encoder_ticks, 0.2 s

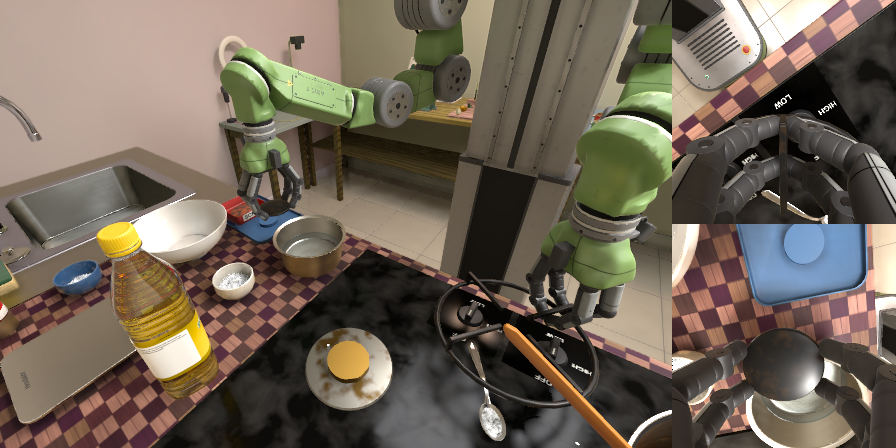R joints 16 -20 88 45 119 149 -70, 470 -313 109, -1 0 -100, -99 14 1, 55, tips 19 -36 147, 18 35 147, -18 33 146, -18 -33 146. L joints 1 -50 87 75 116 151 -8, 369 211 72, -4 3 -100, 55 84 0, 0, tips 19 6 146, 18 -9 146, -18 -5 145, -18 5 146. Torso joints 794. Base. Camera 797 192 444, -59 -58 -56, -68 74 -5
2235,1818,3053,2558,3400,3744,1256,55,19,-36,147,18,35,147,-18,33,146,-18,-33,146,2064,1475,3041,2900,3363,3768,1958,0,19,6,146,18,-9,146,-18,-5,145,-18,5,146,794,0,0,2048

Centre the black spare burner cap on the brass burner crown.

2155,1852,3022,2560,3393,3759,1324,40,18,-27,145,18,22,144,-18,21,144,-18,-21,144,2066,1473,3040,2905,3366,3766,1958,0,18,-17,133,20,24,126,-18,24,126,-18,-26,125,794,0,0,2048
